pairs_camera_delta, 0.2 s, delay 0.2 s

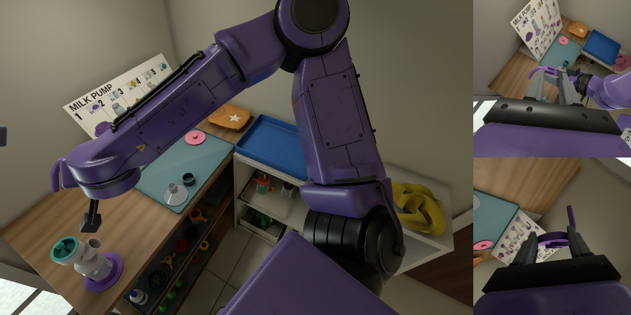R -321 36 465, -65 11 75, -75 6 -66, 58. L -344 -31 291, 11 -6 99, 99 11 -10, 32. Base. Camera 1402, 0 -66 -76

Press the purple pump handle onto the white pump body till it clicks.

R: position x=-23 y=+80 z=-46 rotation rx=+18.5 ry=-13.3 rz=-34.9 grip=-13 | L: position x=+0 y=+0 z=+0 | base forward=+0 left=+0 turn_left=+0.0
